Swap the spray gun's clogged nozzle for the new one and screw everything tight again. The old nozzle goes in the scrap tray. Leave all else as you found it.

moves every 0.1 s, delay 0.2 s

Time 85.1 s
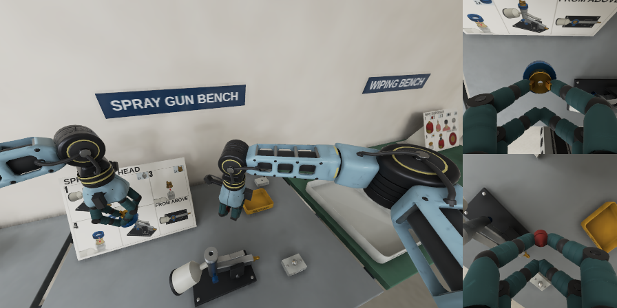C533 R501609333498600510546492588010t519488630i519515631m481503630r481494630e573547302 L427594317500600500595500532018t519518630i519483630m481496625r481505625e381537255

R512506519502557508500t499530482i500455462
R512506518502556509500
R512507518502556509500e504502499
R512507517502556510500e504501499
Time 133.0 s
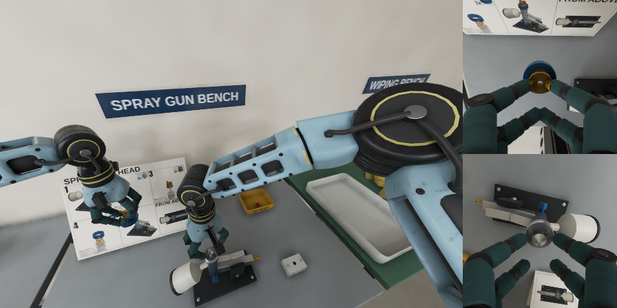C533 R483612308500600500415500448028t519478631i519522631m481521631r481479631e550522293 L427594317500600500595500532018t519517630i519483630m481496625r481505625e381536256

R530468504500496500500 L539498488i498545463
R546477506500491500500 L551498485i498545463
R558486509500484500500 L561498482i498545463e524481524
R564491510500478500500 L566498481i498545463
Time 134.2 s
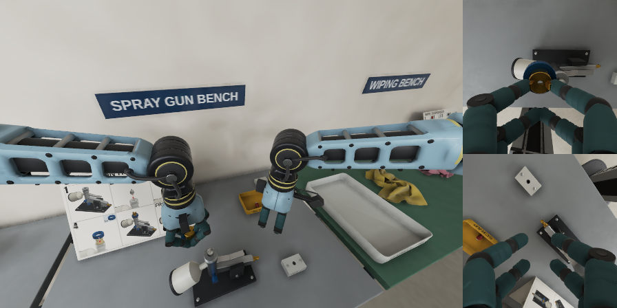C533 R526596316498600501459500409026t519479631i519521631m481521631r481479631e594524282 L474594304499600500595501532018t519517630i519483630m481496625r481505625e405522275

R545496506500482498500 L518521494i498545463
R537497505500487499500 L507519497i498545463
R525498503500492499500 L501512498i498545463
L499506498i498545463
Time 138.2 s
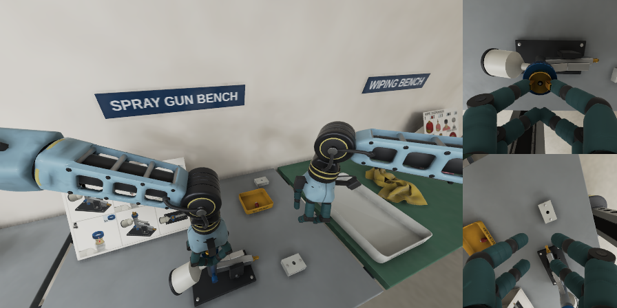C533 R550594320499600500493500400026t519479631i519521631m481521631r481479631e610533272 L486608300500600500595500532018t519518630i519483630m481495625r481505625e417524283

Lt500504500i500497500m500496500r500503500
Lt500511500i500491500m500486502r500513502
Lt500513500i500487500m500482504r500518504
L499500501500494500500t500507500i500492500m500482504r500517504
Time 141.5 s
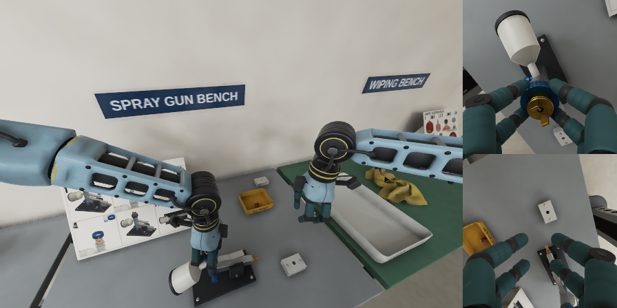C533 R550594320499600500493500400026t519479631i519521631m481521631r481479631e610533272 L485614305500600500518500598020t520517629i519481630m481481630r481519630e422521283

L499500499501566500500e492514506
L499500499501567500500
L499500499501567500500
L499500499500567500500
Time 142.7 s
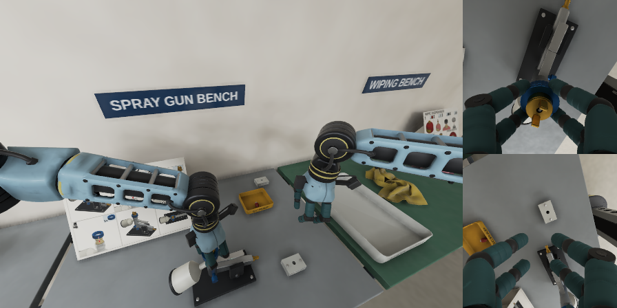C533 R550594320499600500493500400026t519479631i519521631m481521631r481479631e610533272 L485614305499600500556500417020t520517629i519481630m481481630r481519630e415534287

L499500499499567500500i501544468m501544468r501456467e497509502
L499500499499567500500
L499500499499566500500
L499500499500566500500t497474486i501544468m501544468r501456467
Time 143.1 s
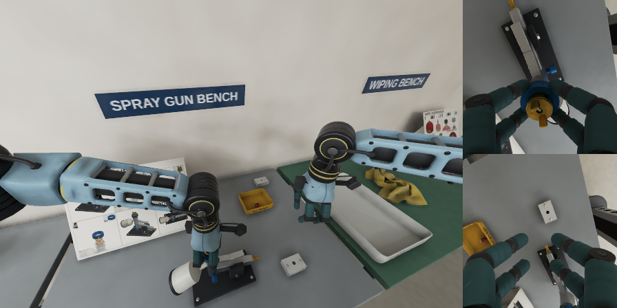C533 R550594320499600500493500400026t519479631i519521631m481521631r481479631e610533272 L485614305499600500482500402020t520517629i519481630m481481630r481519630e413537288

L499500499500555499500i501544468m501544468r501456467e498506501
L499500499500535500500i501544468m501544468r501456467
Li501544468m501544468r501456467
Li501544468m501544468r501456467
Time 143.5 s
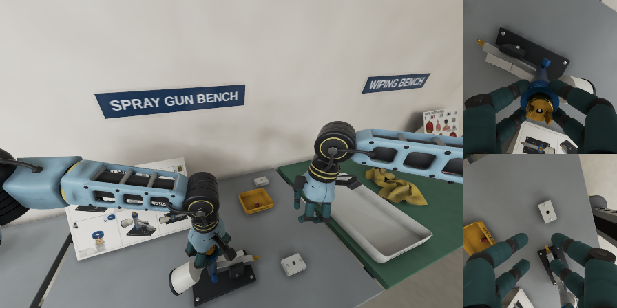C533 R550594320499600500493500400026t519479631i519521631m481521631r481479631e610533272 L485615305500600500423500437020t520518629i519481630m481481630r481519630e412540289

L499500499500501500500t498473487i501544468m501544468r501456467
Li502544468m502544468r501456467
Li502544468m502544468r502456467
Lt499479491i501536479m501536479r501464478
L499500499500498500500t499493498i501514495m501514495r501486495
L499500499500495500500t500501500i500499500m500499500r500501500
L499500499500487500500t500503500i500497500m500497500r500503500
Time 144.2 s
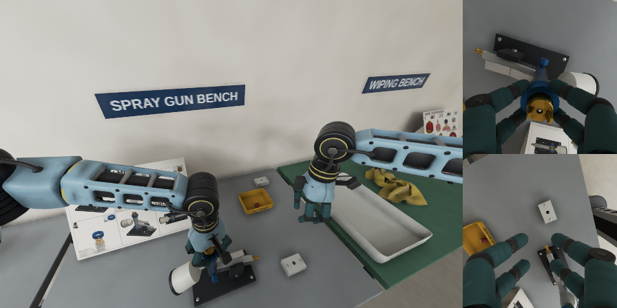C533 R550594320499600500493500400026t519479631i519521631m481521631r481479631e610533272 L485615305500600500418500443020t520518629i519481630m481481630r481519630e412540289

L499500499500476500500t500504500i500496500m500496500r500504500
L499500499500459500500t499510501i500491500m500491500r500509500
L499499499500444500500t499511501i500490500m500490500r500510500
L499499499500435500500t499507501m500494500r500507500e503491498
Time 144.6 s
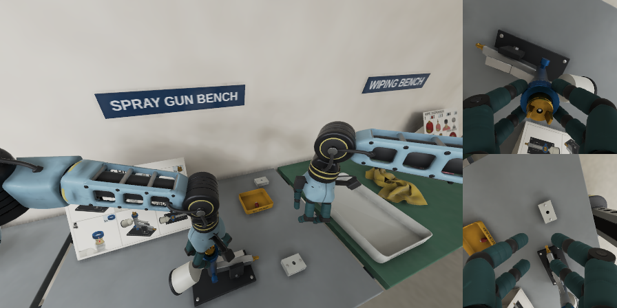C533 R550594320499600500493500400026t519479631i519521631m481521631r481479631e610533272 L485615305500600500425500433028t520522629i519477631m481477630r481523631e412540289

L499499499500431500500t499502500i500497500r500502500
L500499498500431500500t499499500i500500501
L500498499501430500500m500500501
L500498499501430500500e504489498
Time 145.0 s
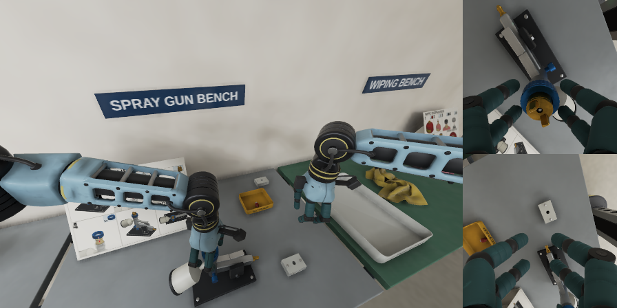C533 R550594320500600500493500400026t519479631i519521631m481521631r481479631e610533272 L485614305500600500484500401046t519531631i519468631m481469630r481531631e413537288

L499499499501430500500i500501500
L499499498500430500500
L499499499500430500500e506488497
L499499499500430500500
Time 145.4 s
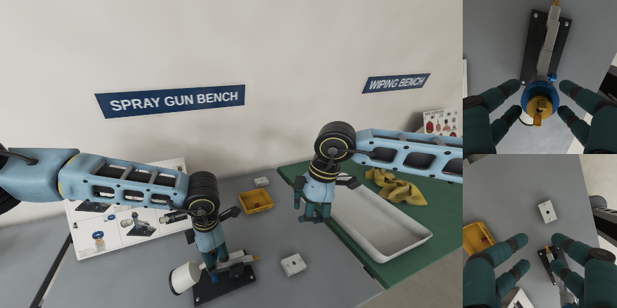C533 R550594320500600500493500400026t519479631i519521631m481521631r481479631e610533272 L485614305500600500560500420045t518530631i519469631m481469631r481531631e415534287

L499500499500430500500
L499500498500430500500e508487496
L499500499501430500500
L499499499500430500500
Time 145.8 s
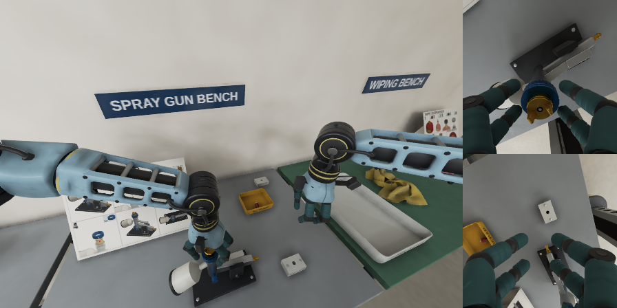C533 R550594320500600500493500400026t519479631i519521631m481521631r481479631e610533272 L485614305500600500598500478044t518530631i519469631m481469631r481531631e416530286

L500499499500430500500
L500499499500431500500e512484495
L499500499500431501500
L499499499500430501500
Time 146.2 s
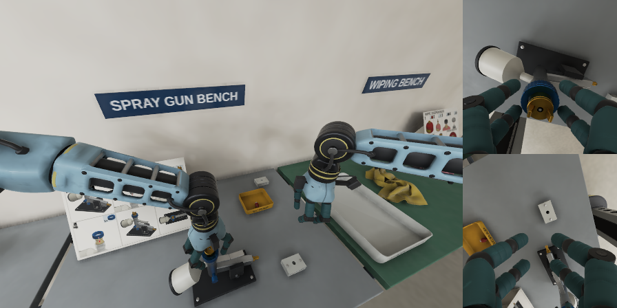C533 R550594320499600500493500400026t519479631i519521631m481521631r481479631e610533272 L485614305500600500578500563044t518530631i519469631m481469631r481531631e418525285

L499499498500430500500
L499499499500430500500
L499500499500430500500
L499500499500430500500e520482489
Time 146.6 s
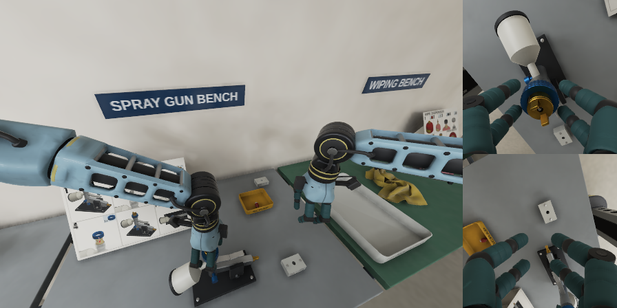C533 R550594320500600500493500400026t519479631i519521631m481521631r481479631e610533272 L485614305500600500509500600044t518530631i519469631m481469631r481531631e423520282

L499500499500430501500
L499499499500430501500
L499499499500434500500
L499499499501453500500
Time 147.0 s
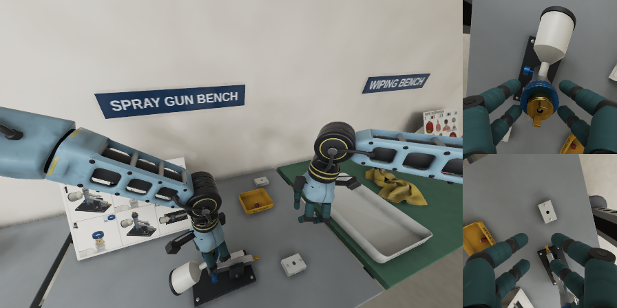C533 R550594320500600500493500400026t519479631i519521631m481521631r481479631e610533272 L485614305500600500434500575044t518530631i519469631m481469631r481531631e429514279

L499499499501475500500
L499499499500491500500
hold
L499500499
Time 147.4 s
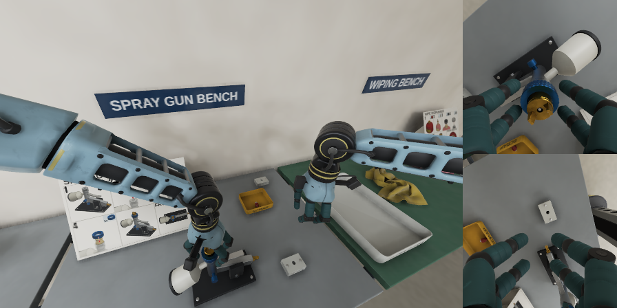C533 R550594320499600500493500400026t519479631i519521631m481521631r481479631e610533272 L484614305500600500403499525044t518530631i519469631m481469631r481531631e434509275

hold
Lt500489501i500512500m500512500r500489501
hold
Lt500493500i500508500m500508500r500492500
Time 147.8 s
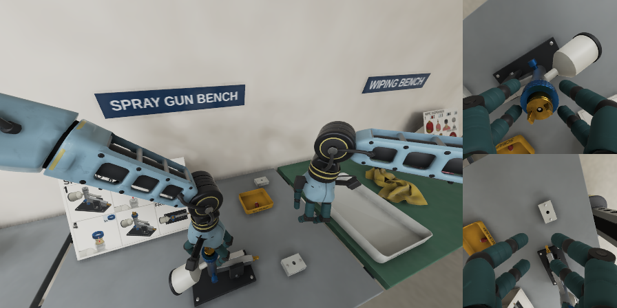C533 R550594320499600500493500400026t519479631i519521631m481521631r481479631e610533272 L485614305500600500403500523044t518530631i519469631m481469631r481531631e434509275

Lt500492497i500515495m500514495r500486495
Lt500483492i500528487m500527488r500473488
Lt500478490i500535482m500534482r500466483
L499499499500504500500t500478490i500535482m500534482r500467483
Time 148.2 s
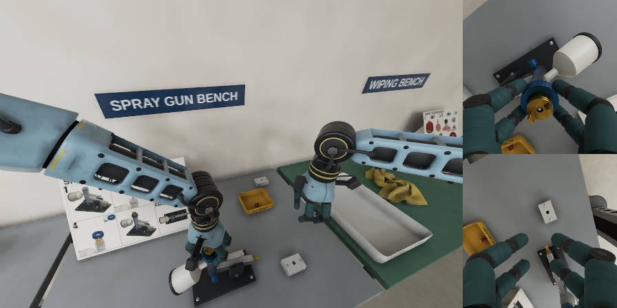C533 R550594320499600500493500400026t519479631i519521631m481521631r481479631e610533272 L485614305500600500403500523029t518522632i519477632m481477632r481523632e434509276

L499499499500510500500i500535482
L499499498500521500500i500534481m500533482r500468483
L499500498500533500500
L499500498500547500500
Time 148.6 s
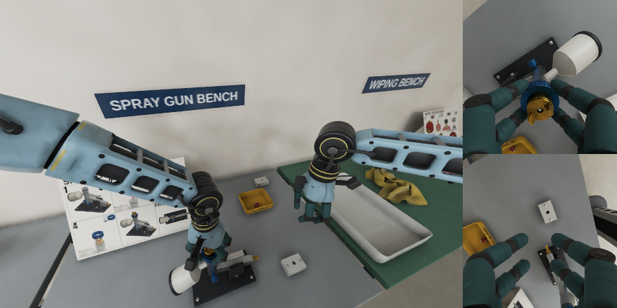C533 R550594320499600500493500400026t519479631i519521631m481521631r481479631e610533272 L485614305500600500403500525023t519519630i519480630m481481630r481520630e434510276

L499500498500558500500t499478490i500536480m500534481r500466481
L499500499500565499500t499475487i500539475m500538476r500462476
L499500499500569499500t498472485i500543471m500541472r500458472
L499500499500570499500t498471484i500544468m500543470r500457470
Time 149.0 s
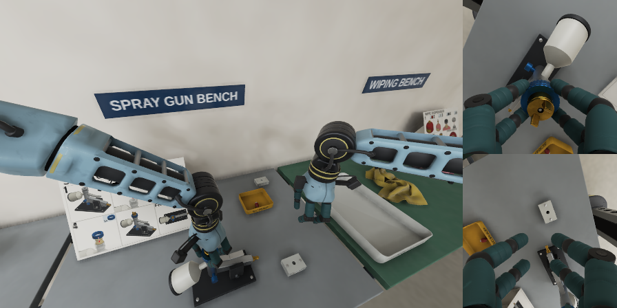C533 R550594320499600500493500400026t519479631i519521631m481521631r481479631e610533272 L485614305499600500426500567022t520519630i519480630m481481630r481520630e430513278

L499499499500571500500
L499499499501571500500
L499499499501571500500
L499499499500570499500e489515506
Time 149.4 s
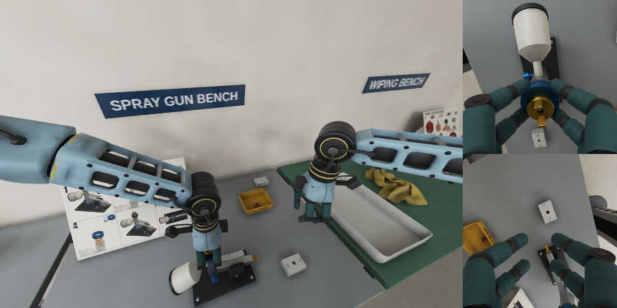C533 R550594320499600500493500400026t519479631i519521631m481521631r481479631e610533272 L485615305500600500496500600021t520518629i519481630m481482630r481519630e423519282

L499499499500570500500
L499499499500570500500
L499499499500571500500
L499499499500571499500
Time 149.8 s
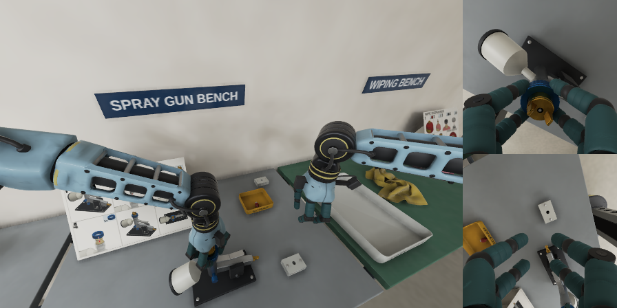C533 R550594320499600500493500400026t519479631i519521631m481521631r481479631e610533272 L485615305500600500570500571021t520518629i519481630m481482630r481519630e420525285

L499499499500571499500e492513504
L499499499500570499500
L499499499500570499500
L500499499500571500500
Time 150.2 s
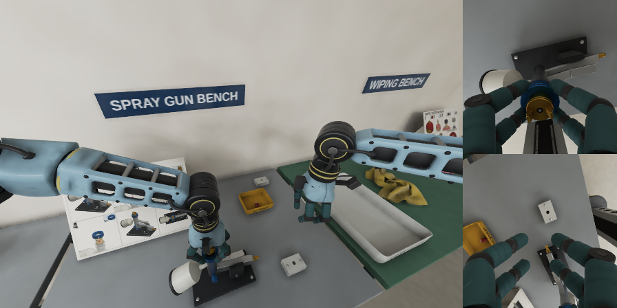C533 R550594320499600500493500400026t519479631i519521631m481521631r481479631e610533272 L485615305500600500600500498021t520518629i519481630m481482630r481519630e417530286

L500499499500571500500t498472485i501544468m501543469r501458470e495511503
L500499499500571500500i501544468m501543469r501458470
L500499499500570499500i501544468m501543469r501458470
L500499499500570499500i501544468m501543469r501458470e496510502
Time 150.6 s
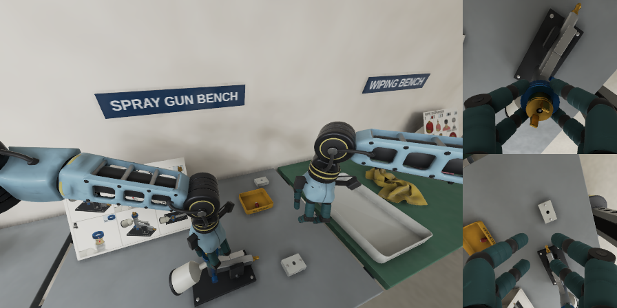C533 R550594320500600500493500400026t519479631i519521631m481521631r481479631e610533272 L485615305499600500568500426021t520518629i519481630m481482630r481519630e415534288

L500499499500571500500i501544468m501543469r501458470
L500499499500571500500i501544468m501543469r501458470
L500499499500571500500i501544468m502543469r502458470
L500499499499558500500i502544468m502543469r502458470e498506501
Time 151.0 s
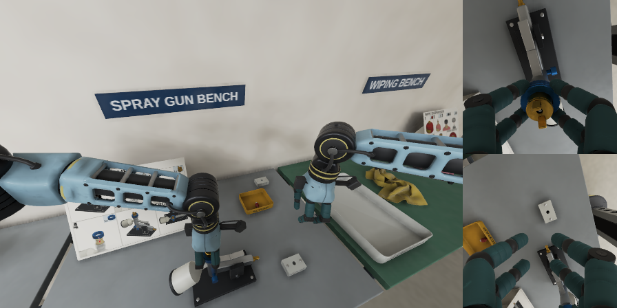C533 R551594320500600500493500400026t519479631i519521631m481521631r481479631e610533272 L485615305500600501493501400021t520518629i519481630m481482630r481519630e413537288

L500499498500537500500i502544468m502542469r502457470
Li502544468m502542469r502458470
Lt498474487i502542472m502540473r502460474
Lt498479491i502536479m502534480r502466481
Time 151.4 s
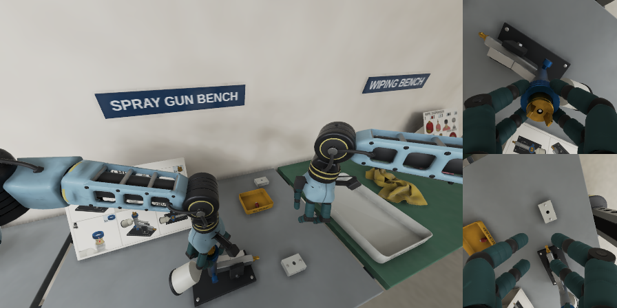C533 R551594320500600500493500400026t519479631i519521631m481521631r481479631e610533272 L485615305500600500431500427021t520518629i519481630m481482630r481519630e413540289

Lt498480492i502535480m502533482r502467482
Lt499484494i502528486m502527487r502473487
L499499498500498500500t499494498i501510497m501510497r501490497
L499499498500495500500t500501500i500499500m500499500r500501500
L499499498500487500500t500503500i500497500m500497500r500503500
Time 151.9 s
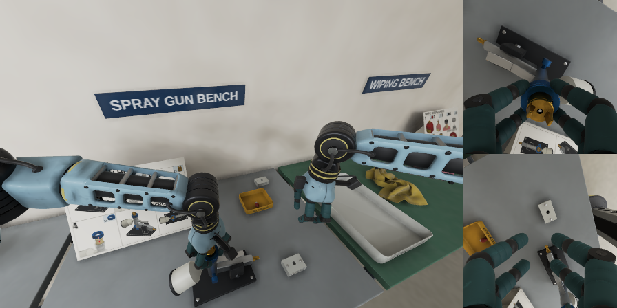C533 R550594320500600500493500400026t519479631i519521631m481521631r481479631e610533272 L485615305500600500428500430022t520519629i519480630m481481630r481520630e413539288

L500499499500476500500t500504500i500496500m500496500r500504500
L500500499500460500500t499509501i500492500m500491500r500509500
L500500499500446500500t499509501i500491500m500490500r500510500
L499500499500437500500t499506501i500494500m500493500r500507500e503492499
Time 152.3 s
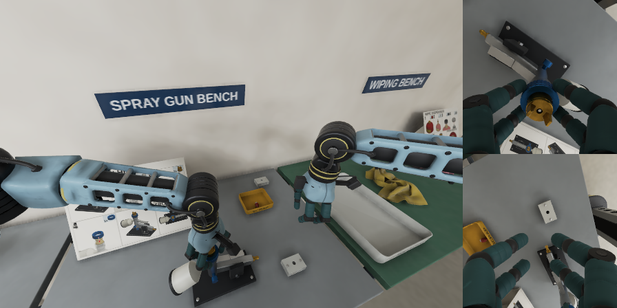C533 R550594320499600500493500400026t519479631i519521631m481521631r481479631e610533272 L485615305500600500437500422030t520522630i519476631m481477631r481523631e413539288

L499499499500433500500i500498500m500498500r500502500
L499499499500432500500
L499499499500432500500e504491498
L499499499500433500500
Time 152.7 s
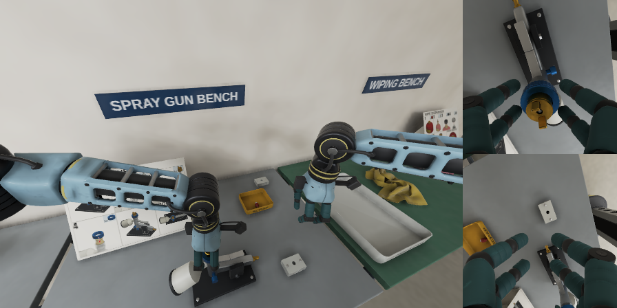C533 R550594320499600500493500400026t519479631i519521631m481521631r481479631e610533272 L485615305500600500508500400045t519531631i519469631m481469631r481531631e413537288

L499499499501433500500
L499499498501433500500e505488497
L499499499501432500500
L499499499500432500500
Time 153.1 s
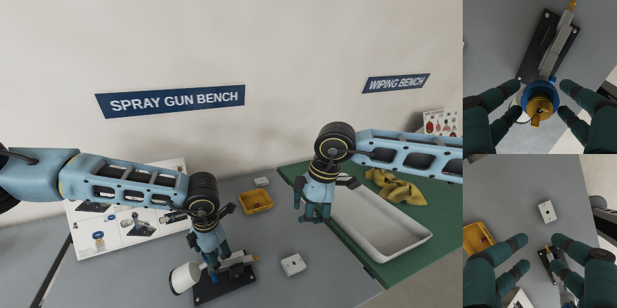C533 R550594320500600500493500400026t519479631i519521631m481521631r481479631e610533272 L485615305500600500576500435045t519531631i519469631m481470631r481531631e415534287

L500499499500432500500e508488497
L499500499500432500500
L500499499500432500500
L499499498500433500500e508486495
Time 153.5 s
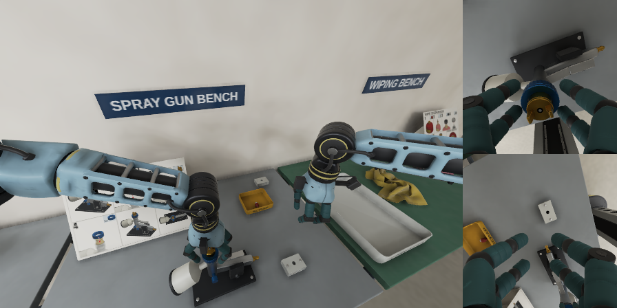C533 R550594320500600500493500400026t519479631i519521631m481521631r481479631e610533272 L485615305500600500600500507045t519531631i519469631m481470631r481531631e416530286

L499499498500433500500
L499500499500433500500
L499500499500432500500
L500500499500432500500e513484494
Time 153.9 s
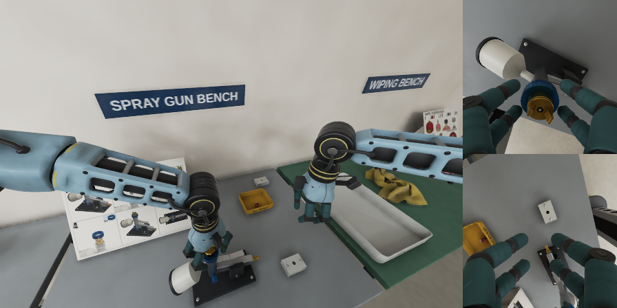C533 R550594320500600500493500400026t519479631i519521631m481521631r481479631e610533272 L485614305500600500573500568045t519531631i519469631m481470631r481531631e419525285

L499499499500432500500
L499499499500432500500
L499499499500433500500
L499500499500433500500
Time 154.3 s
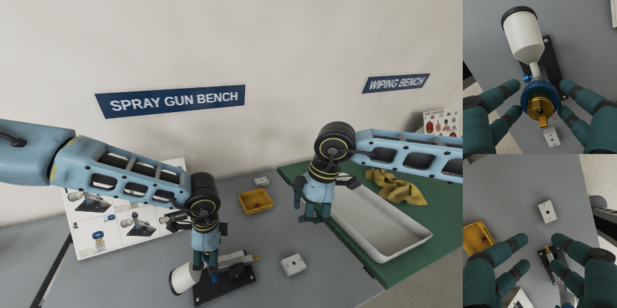C533 R550594320500600500493500400026t519479631i519521631m481521631r481479631e610533272 L485615305500600500494500600045t519531631i519469631m481470631r481531631e423520283

L499500499500433500500
L499499499500432500500
L500499499500436500500
L499499499500454500500
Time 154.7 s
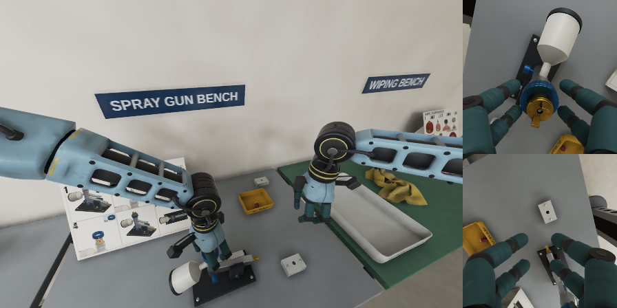C533 R550594320500600500493500400026t519479631i519521631m481521631r481479631e610533272 L485615305500600500433500574045t519531631i519469631m481470631r481531631e427515280

L499500499500475500500
hold
hold
hold
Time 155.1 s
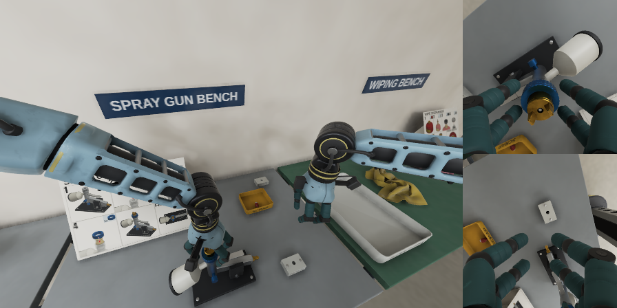C533 R550594320499600500493500400026t519479631i519521631m481521631r481479631e610533272 L485614305500600500403500525045t519531631i519469631m481470631r481531631e432510277

hold
Lt500488500i500511500m500511500r500489500
hold
Lt500492500i500508500m500508500r500492500
Lt500493498i500512497m500512497r500488497
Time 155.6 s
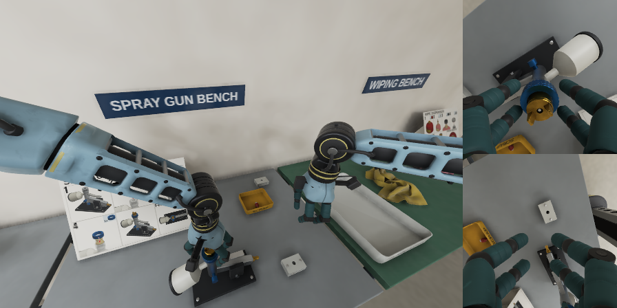C533 R550594320499600500493500400026t519479631i519521631m481521631r481479631e610533272 L485615305500600500403500523040t519528631i519471631m481472631r481529631e433510277

Lt500481491i500530486m500530486r500471486
Lt499477489i500535481m500535481r500466482
L499499499500503500500t499479490i500533482m500533482r500468483
L499499498500510500500
